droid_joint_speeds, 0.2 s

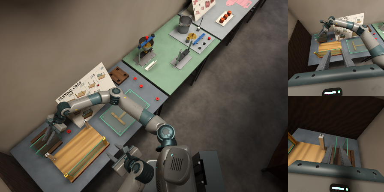R joints 81 47 -65 79 -85 59 -21, 821 -255 162, 53 55 -65, 75 -66 4, 28. L joints 122 9 -51 118 -85 97 73, 376 -111 454, 50 -50 -71, -71 -71 0, 45. Torso joints 618. Base. Camera 296 129 1437, -8 -48 -87, -100 5 6

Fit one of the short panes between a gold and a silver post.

[-0.14, -0.08, -0.02, -0.08, -0.06, -0.14, -0.07, 0.78, 0.01, 0.00, 0.00, 0.00, 0.00, 0.00, 0.01, 0.65, 0.000, 0.000, 0.000, 0.00]
